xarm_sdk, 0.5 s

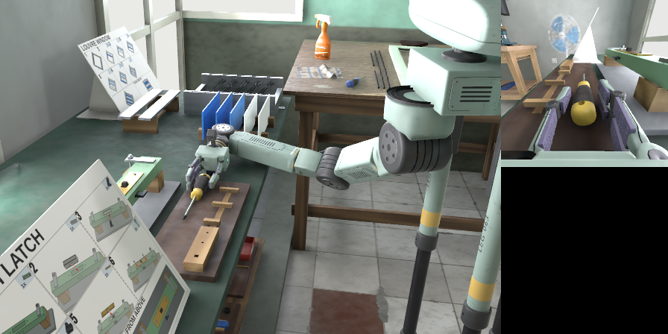R 667 -255 840, 22 97 -10, 98 -22 0, 46. Base. Camera 599 956 1419, -4 -91 -41, -100 4 1
arm.set_servo_cartesian([667.4, -255.5, 840.4, -179.5, -84.1, 76.8])
arm.set_gripper_position(329)
base.move(0.0, 0.0, 0.0)

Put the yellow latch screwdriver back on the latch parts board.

arm.set_servo_cartesian([656.3, -251.9, 895.2, -176.5, -73.4, 69.0])
arm.set_gripper_position(534)
base.move(0.0, -0.1, 0.0)
